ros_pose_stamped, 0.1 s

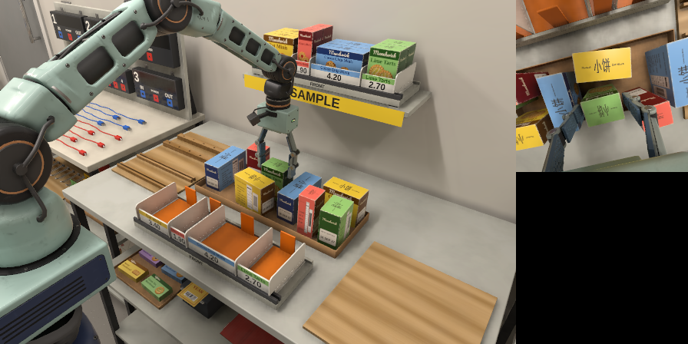R 662 -24 107, -1 0 -100, -2 100 0, 89. Base. Camera -111 -559 665, 67 52 -52, 61 -79 -1
pose: {position: {x: 0.6621, y: -0.0245, z: 0.1075}, orientation: {x: 0.010, y: -1.000, z: -0.001, w: 0.004}}
gripper: {position: 0.0892}
base: {forward: 0.0000, left: 0.0000, turn_left: 0.000}

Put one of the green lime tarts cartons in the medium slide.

pose: {position: {x: 0.6622, y: -0.0246, z: 0.1053}, orientation: {x: 0.010, y: -1.000, z: -0.001, w: 0.003}}
gripper: {position: 0.0712}
base: {forward: 0.0000, left: 0.0002, turn_left: 0.000}
